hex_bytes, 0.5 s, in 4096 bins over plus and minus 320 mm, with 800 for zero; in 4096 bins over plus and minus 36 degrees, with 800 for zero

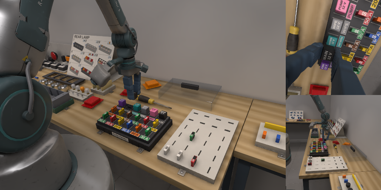R -88 411 727, -1 100 -4, -58 -4 -82, 25. Base. Camera 504, -5 49 87, 100 9 0

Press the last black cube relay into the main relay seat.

77381D8DA7D2809802FFF800800800
